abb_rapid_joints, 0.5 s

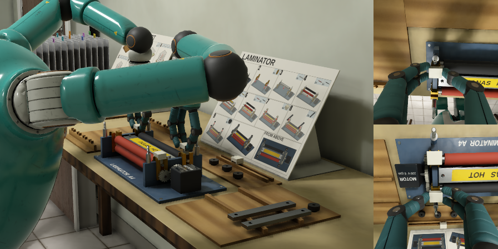R joints 115 64 -69 117 101 -92 -12, 443 -119 901, -1 2 -100, -2 100 2, 22, tips 0 -20 145, 12 19 146, -12 19 146. L joints 141 68 -106 117 -71 73 -20, 448 148 889, -1 3 -100, -3 -100 -3, 21, tips 0 19 145, 12 -19 146, -12 -19 146. Torso joints 364. Base. Camera -274 -1378 1308, 48 84 -24, 87 -50 0
T_ROB_R: MoveAbsJ [115.1,64.5,-69.0,116.5,101.4,-91.8,-12.4], vmax, fine, tool0;
T_ROB_R: g_MoveTo 21.9;
T_ROB_R: Set_thumb [0.0,-19.6,145.3];
T_ROB_R: Set_index [11.5,19.3,146.4];
T_ROB_R: Set_middle [-11.5,19.4,146.2];
T_ROB_L: MoveAbsJ [141.2,67.7,-105.7,117.2,-70.5,73.2,-20.2], vmax, fine, tool0;
T_ROB_L: g_MoveTo 21.4;
T_ROB_L: Set_thumb [0.0,19.4,145.1];
T_ROB_L: Set_index [11.5,-19.0,146.3];
T_ROB_L: Set_middle [-11.5,-19.2,146.2];
Set_torso [364.2];
Set_base [0.0,0.0,0.0];

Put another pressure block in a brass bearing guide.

T_ROB_R: MoveAbsJ [114.2,64.4,-69.4,117.1,100.3,-91.0,-12.1], vmax, fine, tool0;
T_ROB_R: g_MoveTo 7.0;
T_ROB_R: Set_thumb [0.0,-12.5,143.2];
T_ROB_R: Set_index [11.5,13.3,144.9];
T_ROB_R: Set_middle [-11.5,14.0,144.5];
T_ROB_L: g_MoveTo 6.7;
T_ROB_L: Set_thumb [0.0,11.4,142.1];
T_ROB_L: Set_index [11.5,-12.0,144.3];
T_ROB_L: Set_middle [-11.5,-13.2,144.2];
Set_base [0.2,0.2,0.0];
